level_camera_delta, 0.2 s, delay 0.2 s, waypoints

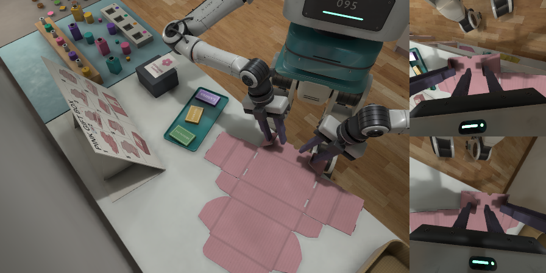R 185 854 548, 32 93 -21, 78 -38 -49, 40. L 281 853 487, -32 93 20, 78 38 -50, 40. Base. Camera 910, -4 84 55, 100 5 0

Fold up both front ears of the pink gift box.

R507523496497500495499 L493523505503500504499 B499500500
